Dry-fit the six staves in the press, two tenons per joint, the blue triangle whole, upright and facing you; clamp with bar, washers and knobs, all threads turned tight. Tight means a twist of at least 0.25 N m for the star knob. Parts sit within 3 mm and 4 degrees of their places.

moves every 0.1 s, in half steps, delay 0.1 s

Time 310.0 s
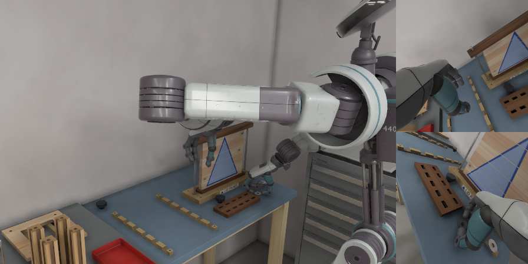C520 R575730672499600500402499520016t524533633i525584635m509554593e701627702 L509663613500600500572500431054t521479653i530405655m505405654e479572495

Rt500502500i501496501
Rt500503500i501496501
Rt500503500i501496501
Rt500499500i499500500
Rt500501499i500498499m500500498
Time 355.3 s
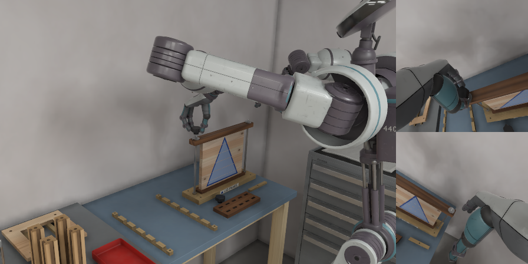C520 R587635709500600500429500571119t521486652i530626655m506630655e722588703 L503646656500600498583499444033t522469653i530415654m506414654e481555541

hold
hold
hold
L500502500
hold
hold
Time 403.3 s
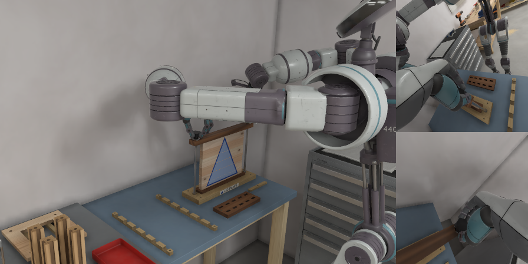C520 R564650718500600501512499599030t512533652i531584655m507584654e672573715 L504651653500600500400500502018t535459651i530424652m505417653e480586549

Lt489485496i500509498
Lt488489497i499506499m501506499
Rt501519495i499486497 Lt487494498i499502499m500504499
Rt500511498i500492499m501496499 Lt491496499i499501499m500502499
Rt500501500i500499500m500499500 Lt490505501i500493501m500496500
Rt500499500i500501500m500501500 Lt489517502i500483502m500488501
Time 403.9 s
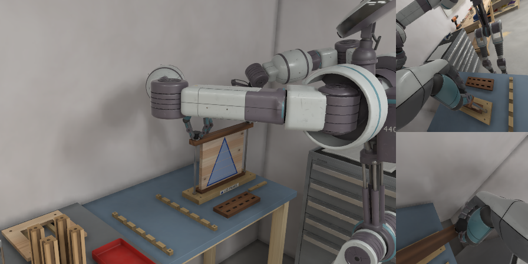C520 R564650718500600501512499599030t511533652i531584655m506584654e672573715 L504651653501600500400501507018t536460652i530424653m506418654e480586551

Lt488521502i500480502m500485501
Ri500501500m500501500 Lt486522501
Rt500499500m500501500 Lt484515500i500494500
Rt500496500i500504500m500505500 Lt494504500
Rt506492501i499507500m500508500 Lt498498500
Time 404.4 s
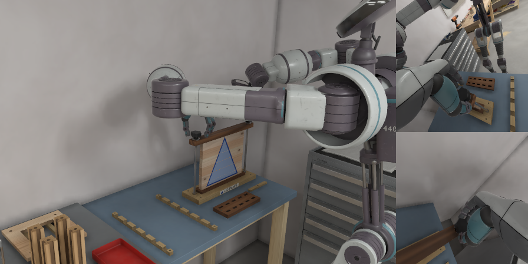C520 R564650718500600500512500599035t511530652i531586655m506585655e672573715 L504651655501600500400501507060t523483653i530403655m506403655e481586552

Rt510488501i499510500m500510500
Rt508491501i499508500m500508500
Rt504496500
Rt502500500i500502499
hold
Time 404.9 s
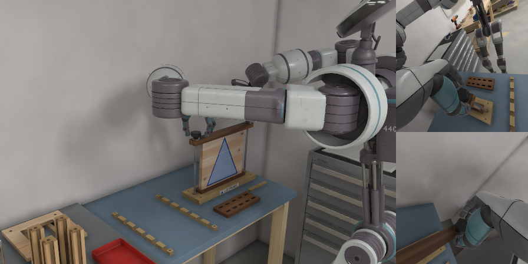C520 R564650718500600500512500599058t520518653i530596655m506597655e672573715 L504651654501600500400501507058t521482653i530403655m506403655e481586552

hold
hold
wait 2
R498498499500490500500t500503500i500497500m500497500 L497498500500464500500t501497500i500503500m500503500
R498496499500480500500t501504500i500498500m500499500 L497496500500430500500m500502499e481492428
R500494497500476500500t501512499i499493500m500496499 L497494498500414500500t501488499i500508499m500505499
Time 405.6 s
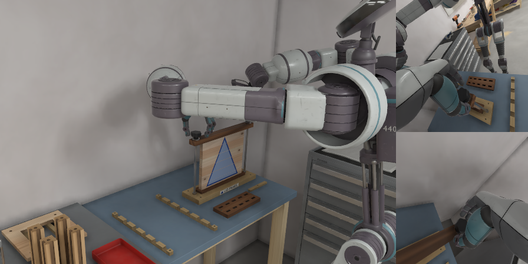C520 R564650718500600500509500600057t521519653i530597654m506597655e673572715 L504651655500600499400500499057t521481653i530404655m506403655e480586550

R500496497500476500500t500501500i500498500m500498500 L500494497503412500500t500498500i500501500m500502500
R501500498500476500500t500506500i500496500m500496500 L500498500503412500500t500494499i500504499m500503500e488478413
R500502500500478500500t499496500i500502500m499500500 L500498503504414498500t500503500i500497500m500499500
R500498503500480503500t500497500 L502498504504422498500i500498500e495460436
R502500501499482502500m500501500 L502500501504432498500
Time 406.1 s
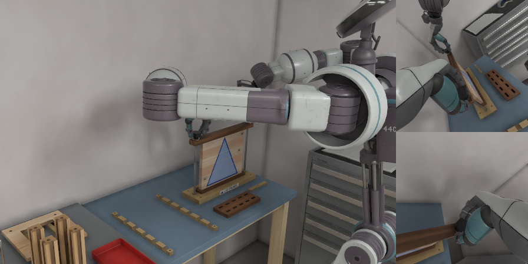C520 R564649718501600500488500599045t522526653i530592654m506592654e679572714 L504650655500600499430499429045t521474653i530409654m506407654e476581529

R500500500500486500500 L502498501503452500500
R498498499500492500500 L500496500503470500500
L499500502503486500500
R499500502
L500500500500500500500
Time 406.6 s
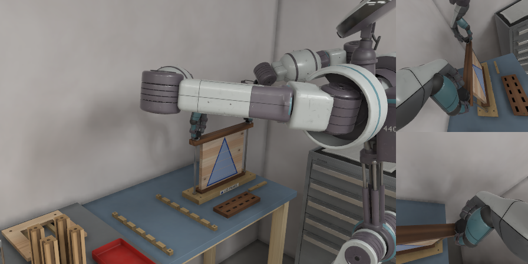C520 R564649718500600500477500597051t521523653i530594654m506594654e682573714 L504650655501600500462501407051t521477653i530407655m506406654e476574522

hold
Rt500502500i500499500m500498500 Lt500498500i500501500m500501500
Rt500505500i500495500m500495500 Lt500495500i500505500m500505500
Rt500508500i500492500m500492500 Lt500492500i500508500m500508500
Rt500510500i500490500m500494500 Lt500490500i500510500m500510500
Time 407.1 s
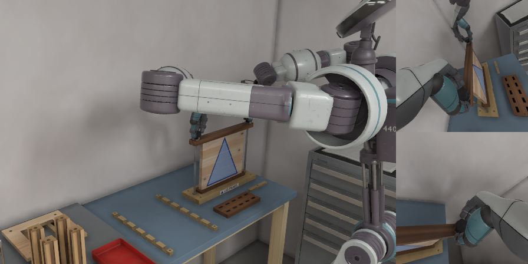C520 R564649718500600500477500597047t522524653i530592654m506592654e682573714 L504650655500600500462501407047t521476653i530408655m506407654e476574522

Rt500503500i500496500m500495500 Lt500496500i500503500m500501500
Rt500498500i500501500m500499500 Lt501483496i500508497m500502498
Rt501515496i500490497m500495498 Lt503467489i500519493m501508496
Rt503532490i500479494m500490496 Lt505457483i499526491m501512495
R500500500500504500500t505544483i500471490m500485494 L500500503500504500500t505459484
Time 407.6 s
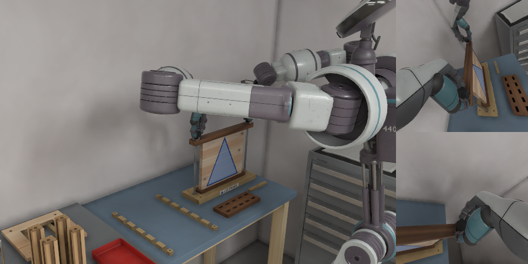C520 R564649718500600500477500597036t521530653i530586654m506586654e682573714 L504650655500600500462500407034t521469653i530415654m506414653e476574522

R499500502500528500500t505542484 L502502501500528500500t505458483i499528491m500514496e499538512
R500500503500554500500t505542483i499471490m501484494e442496504 L502504501500554500500
R499500502500564500500 L502506501500564500500
R500500503501560498500t507541485i498474491m501484495 L504504501500562500500t500462485i500528491m501511497
R503500502500546497500t511537487i498477493e450500500 L502504504500546500500t497467488i500522493m501509497
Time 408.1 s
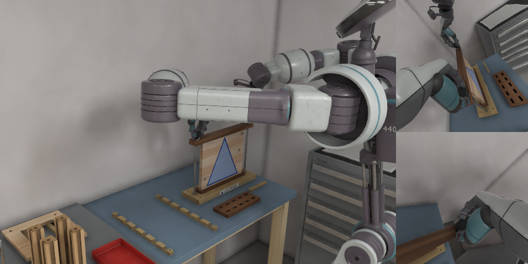C520 R563650718499600500508500600033t516532652i531583654m506587654e673573715 L504650654500600500436500423028t527466652i530417654m505416653e476582526

R503500502498530499500t514534489i497480494m500484495 L504504505500530500500t494471490i500519494
R503500502500516500500t515531491i497483495m500487496 Lt492474492i500516495m501506498
Rt517527493i497486496m500489497 L504502505498506499500t490478493i499513496
Rt517524494i498487496m500491497 L504502505498504499500t489480494i499511497m502505499
Rt517521495i498489497m500493498 Lt488481494i499510497m502504499
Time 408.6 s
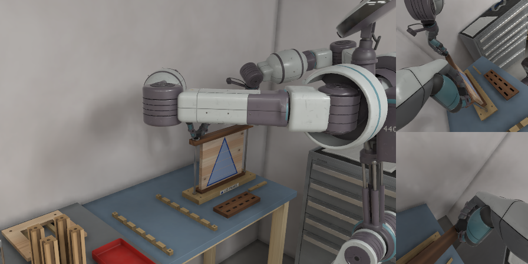C520 R564649718499600501531500595031t513532652i531582654m505584654e667573715 L504650654500600500421500439026t529465652i530419654m505417653e477585531

R500500503498502499500t517520496i498490497 Lt488481494
Rt517519496m501495498 L501504506m501505498
Rt509511498i498494498m500498499 Lt494489497i500505499m500503499
Rt499501500i500499500m500501500 Lt500499500i500501500m500501500
Rt498500500i500499500 Lt501500500i500499500m500500501
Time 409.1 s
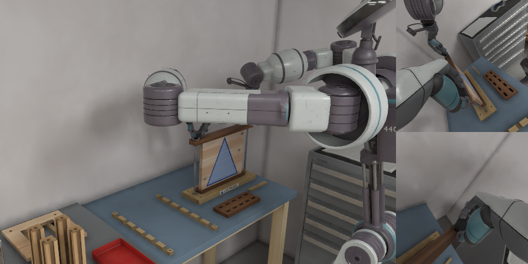C520 R564649718500600500530500595032t516531652i531584654m505583654e667573715 L505650654501600500420500440028t528466652i530420653m505416653e477585531

Rt499500500i501500500m500501500 Lt500501500i500499500m500499500
Rt501500499m500502500 Li500498500
Rt501500499i500501500 Lt498500500i500498500m500498500
Rt502496499i500505500m500505500 Lt498503500i500495500m500495500
Rt505492500i499508500m500508500 Lt494509500i500491500m500491500
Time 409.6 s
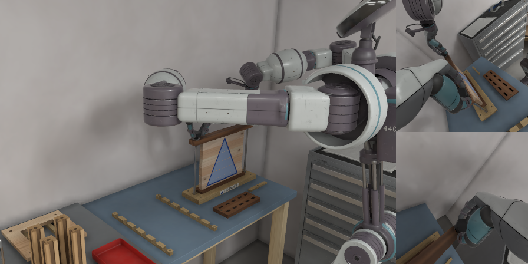C520 R564649718500600500531500595036t513528652i532585654m505586654e666573715 L505651655501600500420500440033t530469653i530417654m505414654e477585532

Rt508488501i499511500m500510500 Lt492513500i500488501m500490500
Rt505493501i499507500 Lt492511500
Rt503498501i499504500 Lt496504501i500495501
Rm501501500 Lt499500500i500498500
hold
L500500500t500499500
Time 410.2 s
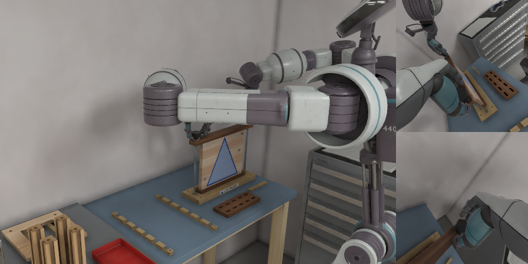C520 R564649718500600500531500595057t521519653i530596654m506596654e666573715 L505651655501600500420501440057t521481653i530404655m505404654e477585532

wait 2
L499500502500510500500
L498500503500520500500
L498500506500524500500
L497500508499524502500
L497498508499530502500
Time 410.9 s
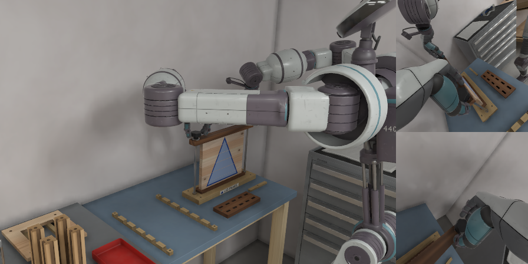C520 R564649718500600500531500595056t521519653i530596654m506596654e666573715 L504651655501600500414501450056t521481653i530404654m505404654e477587535

L495498506500532500500e507500540
L498500506500526500500
L498500503499516502500
hold
hold
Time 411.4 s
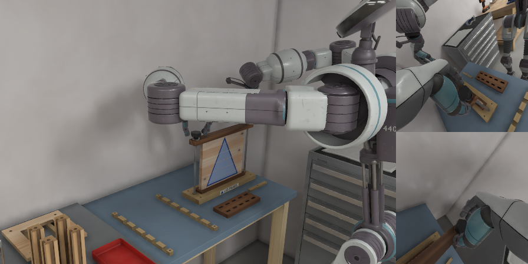C520 R564649718500600500531500595056t521519653i530596654m506596654e666573715 L503651657501600500404500471056t521481653i530404654m505404654e479587543

hold
Lt502481500i500514501
Lt502476501i501512502
Lt503476500i501512502
L502500501t503473497i500512500
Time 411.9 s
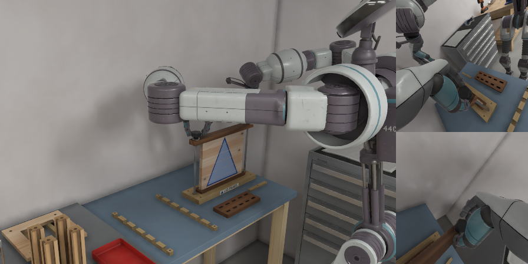C520 R564649718500600500531500595056t521519653i530596654m506596654e666573715 L503651657500600499404500471041t522470654i530414656m505404654e479587544

Lt503465492i500512500
Lt504459489
Lt503459488i499516499
R502500501 Lt502459487i499517498
Lt501461487
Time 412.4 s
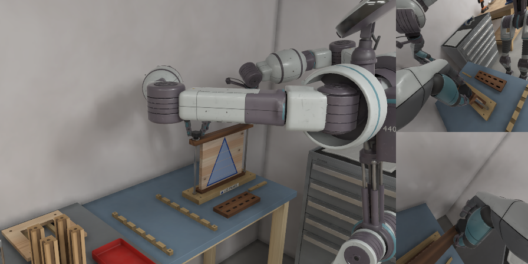C520 R564650718500600500531500595056t521519653i530596654m506596654e666573715 L501650656500600500404500471035t522463656i532410659m505404654e479587543

Lt500462488
hold
hold
L514506505500518500500
L514506505500534500500
L515506506500540500500
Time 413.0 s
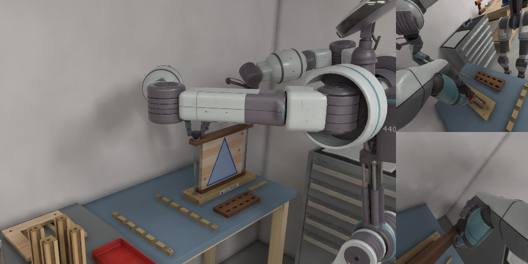C520 R564649718500600500531500595056t521519653i530596654m506596654e666573715 L501650656500600500403500477035t522463657i531410660m505404654e479587544

L516506505500540500500e510500543
L518506503500538500500e512498541
L516508502500534500500e511500538
L516508502498528499500
L516508502497520500500
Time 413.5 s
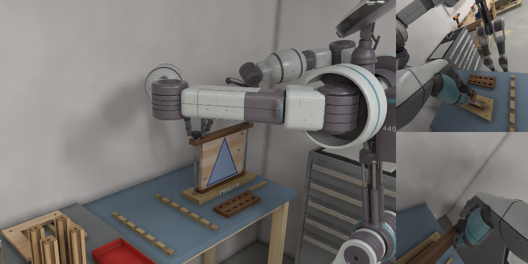C520 R564649718500600500531500595056t521519653i530596654m506596654e666573714 L502650657500600501400500506036t528463657i530409660m505404654e481587553

L516508502497514500500
hold
hold
hold
R500498500500474500500 Lt493493498i501510499
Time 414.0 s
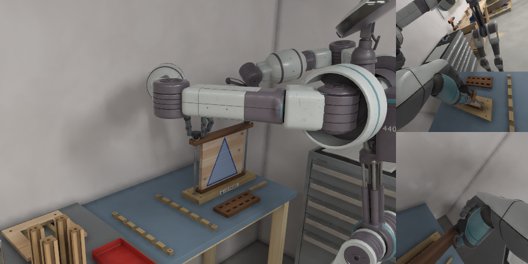C520 R564650718500600500531500595056t521519653i530596654m506596654e666573715 L502650657500600499401500512037t529463657i530409660m505404654e482587556

R498498499500448500500 Lt501500500i501500500
R501498498502436501500e563492500 Lt500501500i500499500m500499500
R500496500500436503500
R498496499499444502500 L506504502501502498500t499496499i499497500m500498500
R496498499499454502500 Lt498495499m500498500
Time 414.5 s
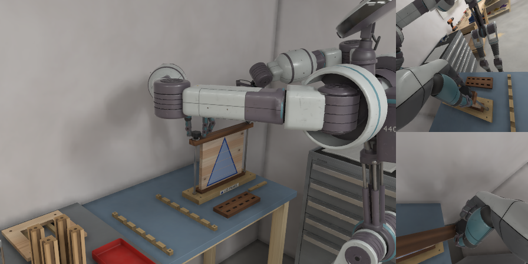C520 R563649718501600500486500599056t521519653i530596654m506596654e677572714 L503650657500600499401500514045t530471658i530408659m505403654e482587556

R497500500500468503500 Lt497498499i499496499m500495500
R500500500500480503500 Lt493498497i500501498m500492501
R501500498499490502500 Lt490502495i500499497m500489500
Lt489505494i501501496m500488500
Lt490507494i501498497m501488500
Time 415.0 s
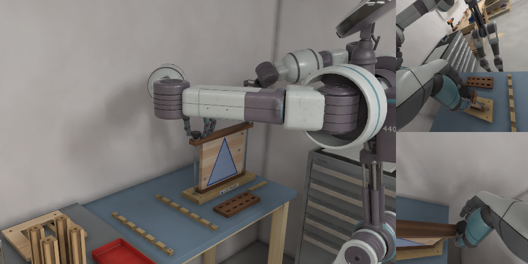C520 R563649717500600500465500594056t521519653i530596654m506596654e685573714 L503650657500600500401500514053t525473654i529407657m505392654e482588556

R500502503500500500500 Lt493509496i500496498m501489500
Lt499509500i500494500m500491500
Lt503505503i500496500m500495500
Lt504501503m500499500
R500502497e498492499 L498502499m500502500
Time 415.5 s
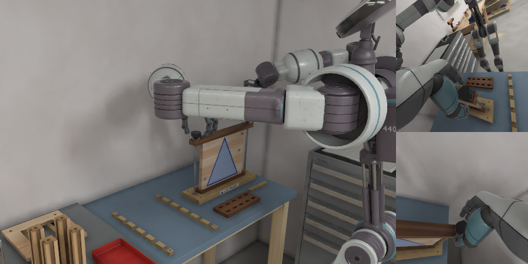C520 R563649718500600500465500594056t521519653i530596654m506596654e685573714 L504650657500600500401500514074t519484652i530402655m506378654e482588556

L498504499t502499501m500503500
Lm500503500
R500504500 L501504498m500503500
Lm500503500
Lm500503500
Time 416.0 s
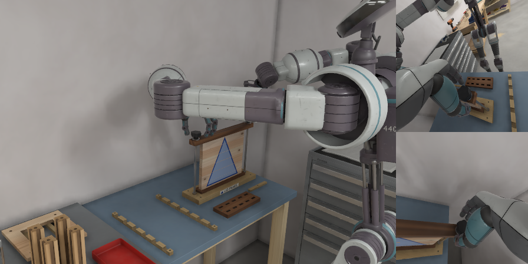C520 R563649717500600500465500594056t521519653i530596654m506596654e685572714 L504651657500600500401500514070t521483653i530402655m506382654e482588556

Lm500503500
Lm500503500
Lm500503500
Lm500503500
hold
Rt502513500m500486500 Lm500503500
Rt503523500m499487503 Lm500503500
Rm499487503 Lm500503500
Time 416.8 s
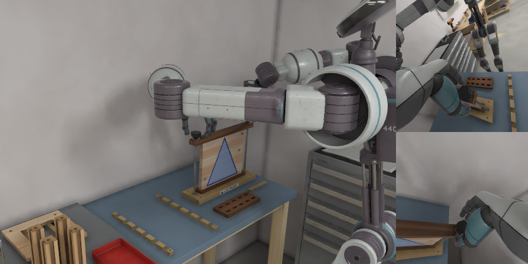C520 R563649718500600500465500594053t521522653i530596654m506594654e685572714 L504651657500600500401500514067t521483653i530402655m506388654e482588556

Rt502517500m500485500 Lm500503500
Rt503526496m500484499 Lm500503500
Rt504535491m500482497 Lm500503500
Rt504540488m501481496 Lm500503500
Rt503540488 Lm500503500
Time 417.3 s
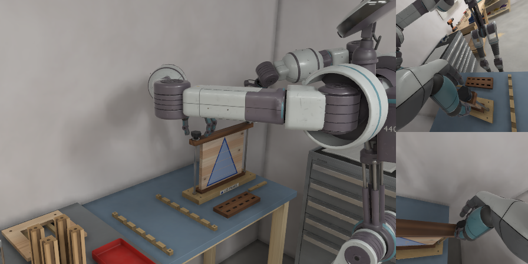C520 R563649717500600500465500594036t523534656i530596654m504585660e685572714 L504651656500600500401500514065t521483653i530402655m506393654e482588556

Rt502539488 Lm500503500
Rt501536488 Lm500503500
Lm500503500
Lm500503500
Lm500503500
R498508509497508500500 Lm500503500
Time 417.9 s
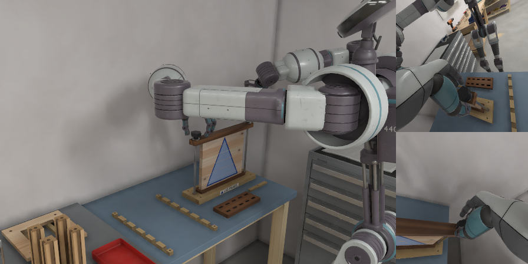C520 R563648716500600501464499593034t523536656i530596654m504586661e685572714 L504651656500600500401500514062t522483653i530402655m506398654e482588556

R497508510497522500500
R497508510498532499500
R499508512498536499500
R499508512498532499500
R502508511498526499500
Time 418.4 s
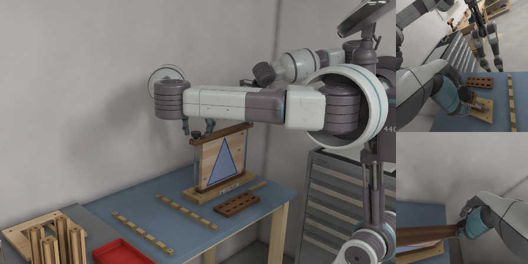C520 R562648717500600501481499598036t519535656i530596654m505587661e680573714 L504651656500600500401500514061t522483653i530402655m506401655e482588556

R502508511498518499500
hold
hold
Rt503508498m500481495 Lt500501500i500499500
Rt501503499m500492498
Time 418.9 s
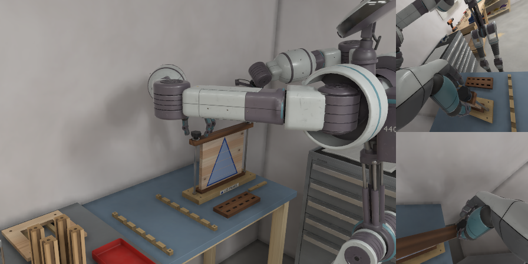C520 R562648717500600501492499600037t516535656i530596654m505588662e676573714 L504651656500600500401500514061t522483653i530402655m506401655e482588556

R504506508t500501500m500501500 L499500504
Rt500503500i500501500
Ri500502500m500504500
R500502503500502500500t500503499i500502500
R500502503t500502499i500503500m500503500
